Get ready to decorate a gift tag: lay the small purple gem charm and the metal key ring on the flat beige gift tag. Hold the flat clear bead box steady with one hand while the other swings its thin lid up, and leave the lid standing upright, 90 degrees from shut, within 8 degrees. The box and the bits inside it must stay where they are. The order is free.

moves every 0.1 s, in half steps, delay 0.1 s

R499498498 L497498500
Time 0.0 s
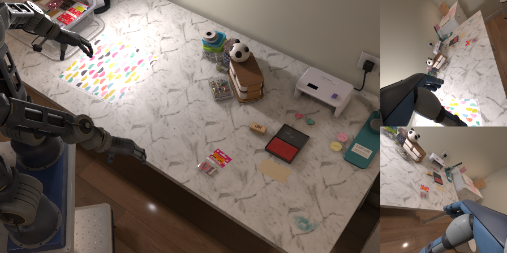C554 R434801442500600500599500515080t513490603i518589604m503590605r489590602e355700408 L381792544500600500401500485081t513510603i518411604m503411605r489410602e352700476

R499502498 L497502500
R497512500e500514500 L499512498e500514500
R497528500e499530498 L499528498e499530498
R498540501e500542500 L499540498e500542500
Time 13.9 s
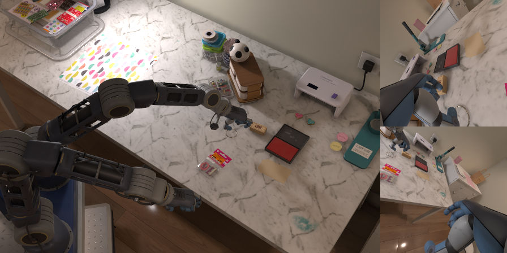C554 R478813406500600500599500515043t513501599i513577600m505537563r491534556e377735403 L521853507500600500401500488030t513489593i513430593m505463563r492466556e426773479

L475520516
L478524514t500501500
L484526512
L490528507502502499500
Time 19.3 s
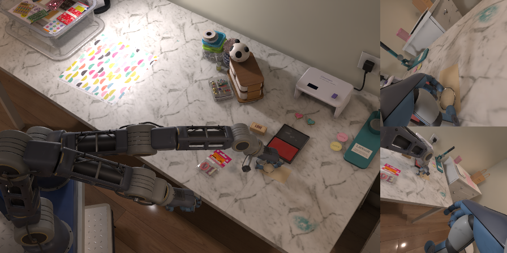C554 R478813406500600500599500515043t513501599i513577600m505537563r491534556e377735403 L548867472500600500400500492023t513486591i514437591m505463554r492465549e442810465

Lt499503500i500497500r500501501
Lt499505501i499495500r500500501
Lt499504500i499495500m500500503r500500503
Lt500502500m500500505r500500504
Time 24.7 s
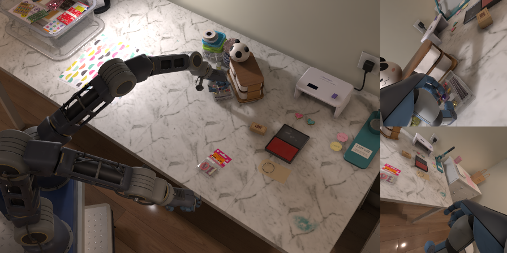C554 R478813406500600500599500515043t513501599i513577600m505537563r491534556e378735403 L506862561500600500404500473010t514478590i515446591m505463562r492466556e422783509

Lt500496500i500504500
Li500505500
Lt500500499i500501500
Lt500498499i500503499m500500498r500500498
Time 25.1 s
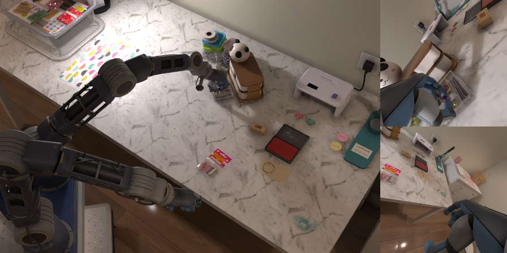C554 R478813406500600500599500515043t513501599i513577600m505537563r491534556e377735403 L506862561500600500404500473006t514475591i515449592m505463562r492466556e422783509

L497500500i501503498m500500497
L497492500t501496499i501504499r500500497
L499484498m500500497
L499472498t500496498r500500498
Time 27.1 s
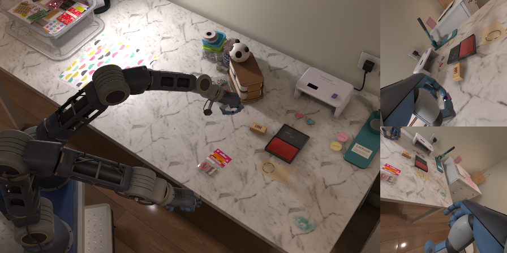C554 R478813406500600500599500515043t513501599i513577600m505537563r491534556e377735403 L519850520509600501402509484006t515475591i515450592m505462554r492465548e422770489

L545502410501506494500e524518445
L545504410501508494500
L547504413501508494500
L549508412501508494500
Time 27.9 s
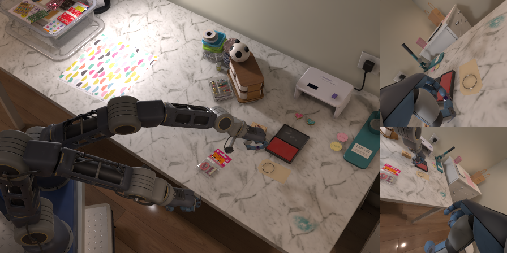C554 R478813406500600500599500515043t513501599i513577600m505537563r491534556e377735403 L541854482516599501401516494006t515475591i515450592m505462554r492465548e432782468

L558528427
L552528439
L543526454
L532520469
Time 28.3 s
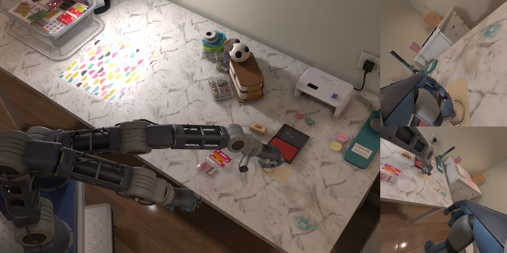C554 R478813406500600500599500515043t513501599i513577600m505537563r491534556e377735403 L552860468517599501402517495006t515475591i515450592m505462554r492465548e439799460

L520518480
L508520491
L502522499
L498514501
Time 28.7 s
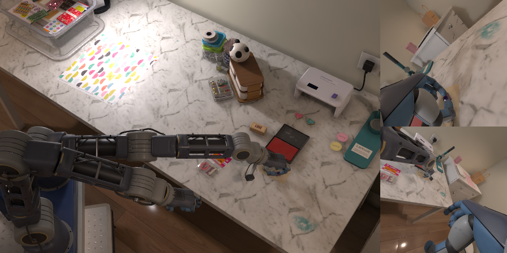C554 R478813406500600500599500515043t513501599i513577600m505537563r491534556e377735403 L556865464517599501402517495006t515475591i515450592m505462554r492465548e442813461

Lt500497499i501504498
Lt500499499i500501499
Lt500501500i500499500
Lt500504501i500497500
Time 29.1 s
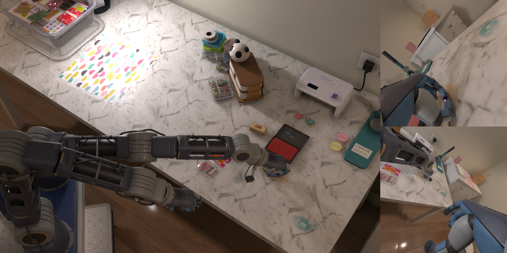C554 R478813406500600500599500515043t513501599i513577600m505537563r491534556e377735403 L556866464517599501402517495006t515475591i515450592m505462554r492465548e442814461

Lt499506501i499494500
Lt500503500i499493500m500501504r500501503
Lt500501499m500501506r500501505
Lm500501506
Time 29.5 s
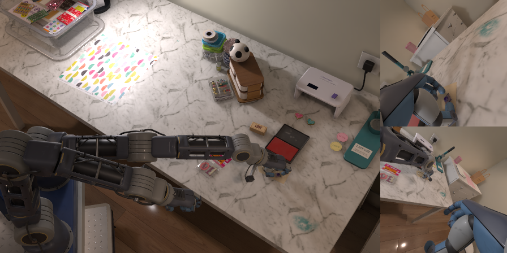C554 R478813406500600500599500515043t513501599i513577600m505537563r491534556e377735403 L556866464517599501402517495014t514480591i514443592m505463556r492465550e442814461

L498496501m500500504r500500504
L498484501m500500503
L496468501r500500502
L482444499
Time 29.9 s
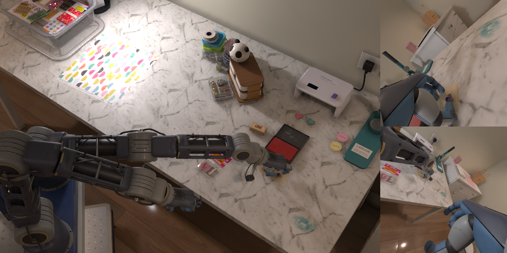C554 R478813406500600500599500515043t513501599i513577600m505537563r491534556e377735403 L556865464517599501402517495014t514480590i514442592m505464562r492466554e442814461

L469432498
L473450497
L487482500
hold
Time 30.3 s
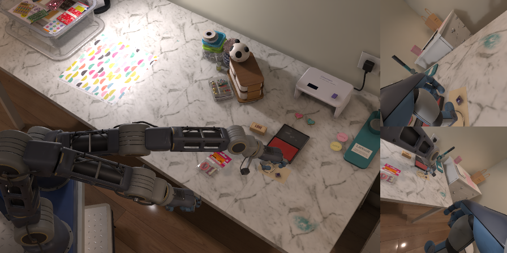C554 R478813406500600500599500515043t513501599i513577600m505537563r491534556e377735403 L552854464517599501402517495014t514480590i514442592m505464562r492466555e439799457

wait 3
L498498501
L500496503
hold
hold
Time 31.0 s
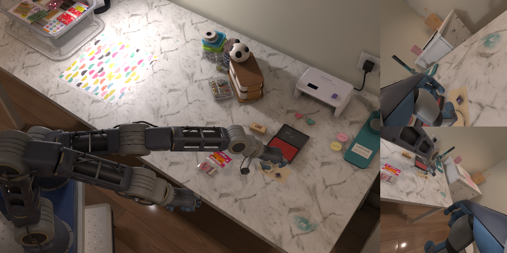C554 R478813406500600500599500515043t513501599i513577600m505537563r491534556e377735403 L552854464517599501402517495014t514480590i514442592m505464562r492466555e439799457

L497498500
hold
Lt500501501i500498501m500500501
Lt500510509i499486505m499496511r500501505
Lt500526512i500467505m498477530r499493525
Lt499541503i502460499m498445531r497460541
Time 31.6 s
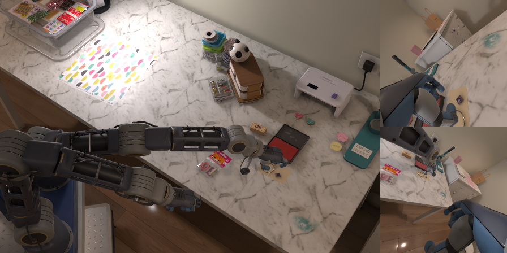C554 R478813406500600500599500515043t513501599i513577600m505537563r491534556e377735403 L552854464517599501402517495025t514485596i513433596m505462570r492467559e439799457

Lt497540490i505465492m499434515r499435530
Li504479492m500452500r499437508
Lt500513491
Lt501507494m500490496r500486494
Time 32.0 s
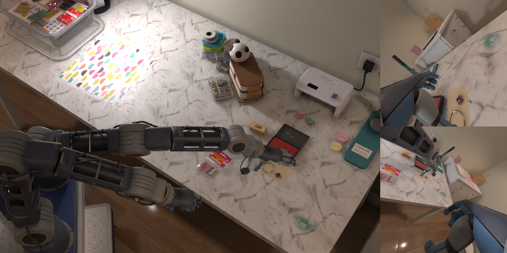C554 R478813406500600500599500515043t513501599i513577600m505537563r491534556e377735403 L552854464517599501402517495081t512527593i517391591m503396594r490402595e439799457

Lr500491495
Rt500505495i500495494 L488490511499500498500t500494505i500513509m500511508r500508507
Rt500506494 L469478528496500498500t500488509i500513510m500512509
R498500514502498499500t500505494i500496494 L454468546492498499500i500513509m500512509r500512508e473422520
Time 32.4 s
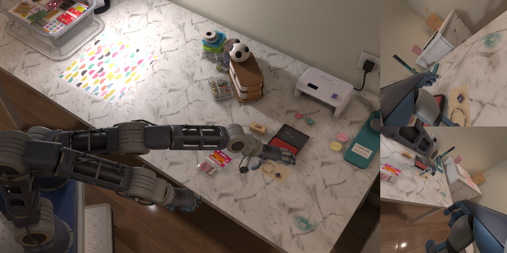C554 R478813406500600500599500515038t513504597i513573597m505537563r491534556e377735403 L551853466518598500402518495081t513528592i518396595m503396596r490397594e438797458

R497502537504496495500t500506500i500495500m500500499r500500499 L446468558490498500500t500492505i500509506m500508505
R497506560507496492500t500501499i499500500m501500500r500500499 L439472570490498500500r500505503
R496510575508494491500i500501499m501500500r501500500 L436474582490498500500t500496502i500505502m500505502
R498512588510492490500m500500501r500500501 L435476588489498498500t500495503i500503501
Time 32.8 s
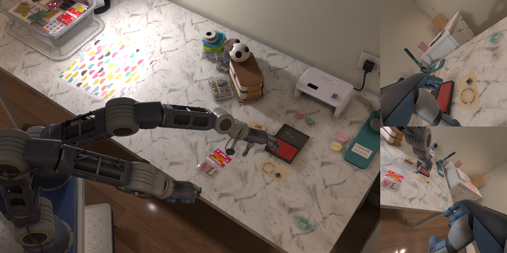C554 R478814415503600503598496517032t513509593i512570595m505537562r491534555e377735404 L539847479518598494402518492081t513518599i518407603m503407603r490407600e431780466

R498514601512492489500m499500500 L438480591489498498500t500498502i500502501m500501501
R498518608512492489500 L439482592489498498500t500500499i500504502m500502501
R498520608512490489500 L440486594487498500500t500499500i501500500m500500501
R501520606513490488500 L441488596487498500500t500497501i500499500
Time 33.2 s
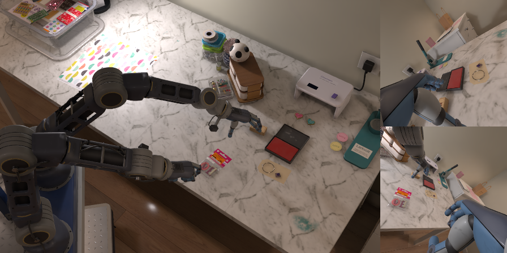C554 R478818437510599512597487523033t513508593i513571593m505537562r491534556e379736407 L526844498520597486402518489081t513515601i518411604m503409605r490408601e422768485

R502520603513492488500 L446492595490498500500
R502522603512492489500 L448494595490498500500e467498559
R503524605512490489500 L448494595487498500500m500500499e470502557
R504524606513490488500 L449498600487498500500e471506559
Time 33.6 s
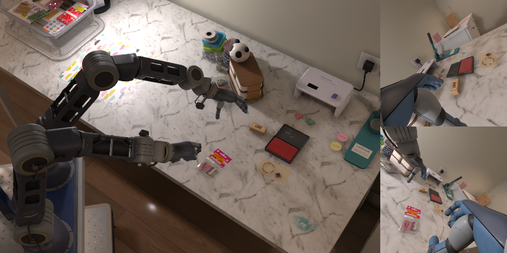C554 R479823460517596521593477528033t513508593i513571593m505537562r491534556e387738409 L515842518520595478403518486081t513512602i518409604m503408605r490408601e413765501

R504524606513490488500 L450500601489498498500e476512558
R505528608513490488500 L453502602489498498500
R506530605513492488500 L456504602489498498500
R507532604513492488500 L460508604489498498500
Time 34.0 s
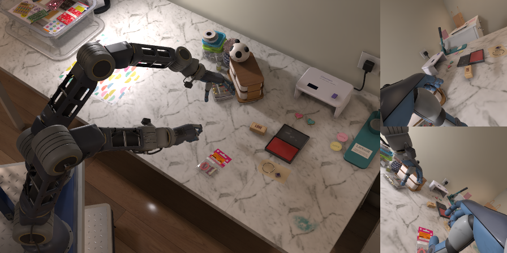C554 R481829483524592531589466531033t513508593i513571593m505537562r491534556e401743412 L505843539522593470403517483081t513512602i518409604m503409604r490408601e407768513

R507532604512490486500 L466512605487498500500
R507534604512490486500e574562540 L473514602487498500500
R509536603513490488500 L483518592490498500500
R510536602513490488500 L495520578492498499500
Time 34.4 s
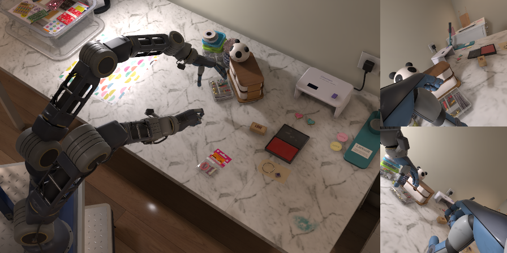C554 R483837505530586541583456533033t513508593i513571593m505537562r491534556e416754420 L499845561523590463403516480081t513512602i518409604m503409604r490408601e406778525

R510536602513490488500 L505522564494498499500
R509538600512490489500 L510518544494498499500
R511540599512492489500 L507508520
R511540596513492488500 L501500504
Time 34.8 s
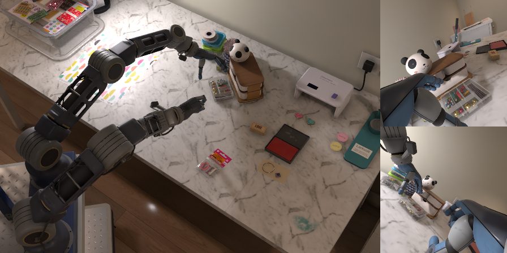C554 R486845528533580550577446535033t513508593i513571593m505537562r491534556e428770432 L500850573523588459404515478081t513512602i518409604m503409604r490408601e409793533

R511536586512492489500
R510532574510492490500
R508526561508494491500
R505520544505496494500
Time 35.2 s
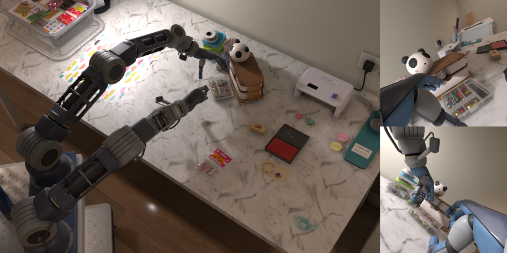C554 R489853546536573558570438535033t513508593i513571593m505537562r491534556e433787444 L500850573524588459404516478081t513512602i518409604m503409604r490408601e409795533

R501508522503498498500
hold
R499496498502500499500
hold
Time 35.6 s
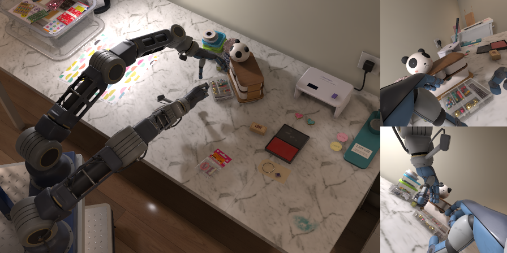C554 R489855550536571560569436534033t513508593i513571593m505537562r491534556e434793448 L500850573524588459404516478081t513512602i518409604m503409604r490408601e409795533

hold
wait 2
R500494497
L498496497
hold
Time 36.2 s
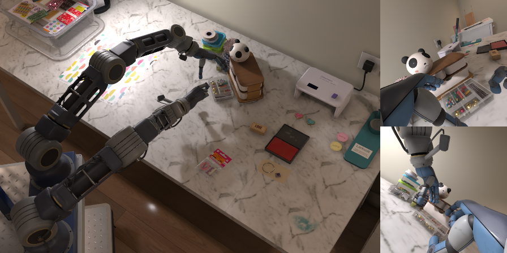C554 R489854550537571560568436534033t513508593i513571593m505537562r491534556e434793448 L500850573523588459404516478081t513512602i518409604m503409604r490408601e409795533

hold
L499498498
L500502497
L512520493
L523542491
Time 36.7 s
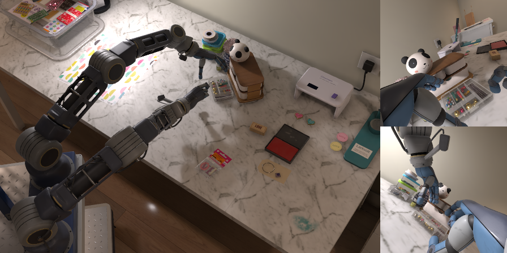C554 R489854550537571560568436534033t513508593i513571593m505537562r491534556e434793448 L500850573524588459404516478081t513512602i518409604m503409604r490408601e409795533

L523548491
L514536495
L506524498
L502518499
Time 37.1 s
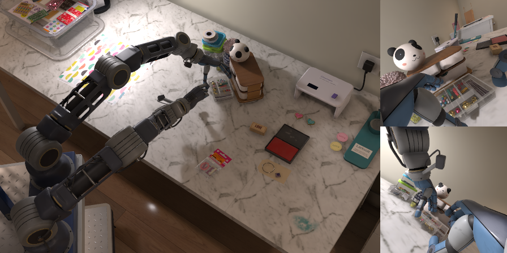C554 R489854550537571560569436534033t513508593i513571593m505537562r491534556e434793448 L505859572523588459404515478081t513512602i518409604m503409604r490408601e412802533

L500508497
L499502498
hold
hold
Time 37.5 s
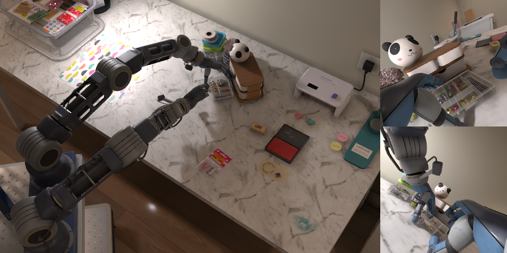C554 R489854550537571560568436534033t513508593i513571593m505537562r491534556e434793448 L505862572524588459404516478081t513512602i518409604m503409604r490408601e412804533

Lt500497501i500505501m500504501r500505501
Lt500496502i500505502
Li500503501
Li500507501m500506500r500506500
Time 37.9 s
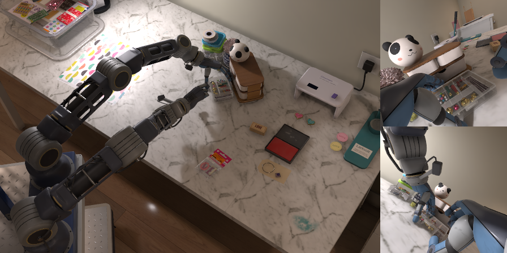C554 R489854550537571560568436534033t513508593i513571593m505537562r491534556e434793448 L505862572524588459404516478081t513509604i518413605m504412605r490412602e412805534

Lt500492501i500505501
Lt500496501i500497499m500505500r500505500
Lt499499500m500506500r500506500
Lt499495501i500499499m500502500r500503500
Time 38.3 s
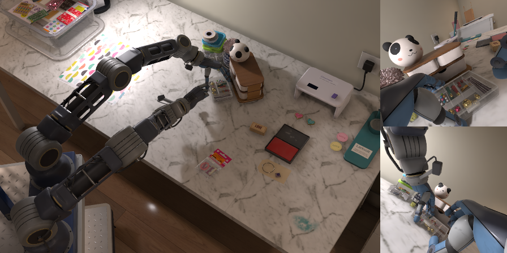C554 R489854550537571560568436534033t513508593i513571593m505537562r491534556e434793448 L505862572524588459404516478077t513507604i518416606m504417605r490418602e412804534

Lt500479502i500507501m500505500r500503501
Lt501464500i500515502m500509500r500505501
Lt501459498i499517502m500511500r500506501
L498504497500502497500i499517502m500512500
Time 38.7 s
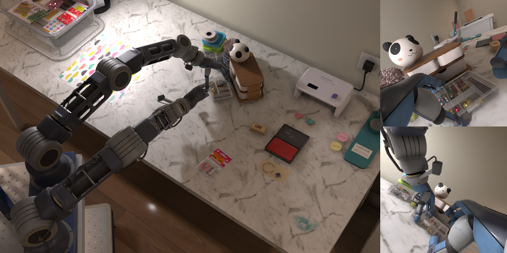C554 R489854550537571560568436534033t513508593i513571593m505537562r491534556e434793448 L505862572524588459404516478073t513504605i518418606m503419605r490419602e412804534

L495512496502506496500i499517502
L493518498502506496500
L492524496500506497500i499518502
L492530496500508497500
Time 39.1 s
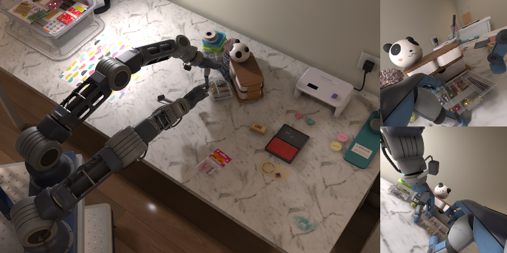C554 R489854550537571560568436534033t513508593i513571593m505537562r491534556e434793448 L505862572525587459404519481073t516503605i518417606m503418605r489419602e412805534

L491534494500508497500
L491536494t497461497r500505500
hold
hold
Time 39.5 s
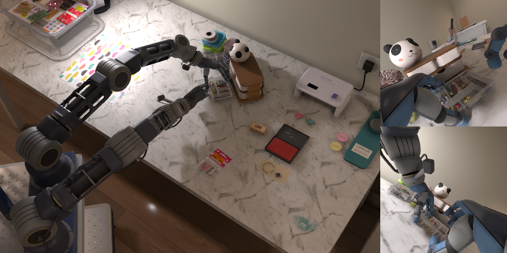C554 R489854550537571560568436534033t513508593i513571593m505537562r491534556e434793448 L504862572526587458403521485072t520502605i518416606m503418605r489419602e411808536

hold
R509502518
R517506540
R522510551
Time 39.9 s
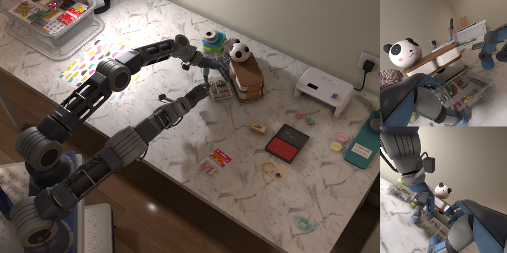C554 R491855553537571560569436534033t513508593i513571593m505537562r491534556e434795449 L504862572525587458403521485072t520501605i518416606m503417605r489419602e411808536

R524508549
R530510547
R535510541
R532506526 L495536494
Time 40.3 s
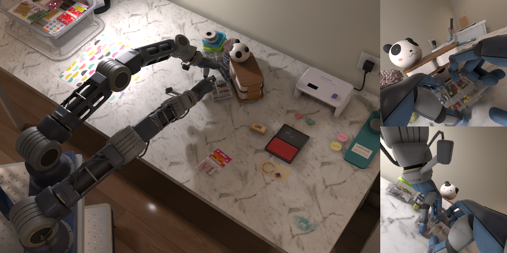C554 R497858563537571560569436534033t513508593i513571593m505537562r491534556e431806458 L504862572525587458403521485072t520501605i518416606m503417605r489419602e411808536

R522500513 L494538492
R515494507 L492538493500502500500
R508492504 L491538492500504500500
R506488501 L491538492
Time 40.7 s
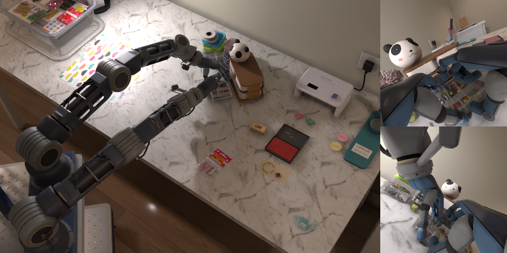C554 R502858566536571560569436534034t513507593i513571593m505537562r491534556e429814462 L504862572525587457403521486072t521500605i518415606m503417605r489418602e411809536

R506482501 L491538492
R506480501
R504480499
R506478498
